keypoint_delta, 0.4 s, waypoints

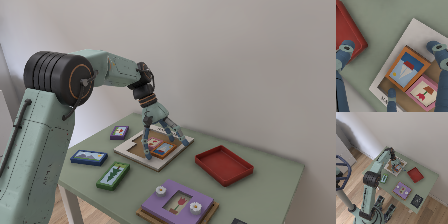R -18 486 746, 37 89 -27, -72 46 53, 134, tips 0 -77 147, 64 37 148, -64 37 148. Base. Camera 534, -2 44 90, 100 4 0

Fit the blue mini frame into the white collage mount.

R461462495494503487527497552t500497500i506504499m493504499 B500500500
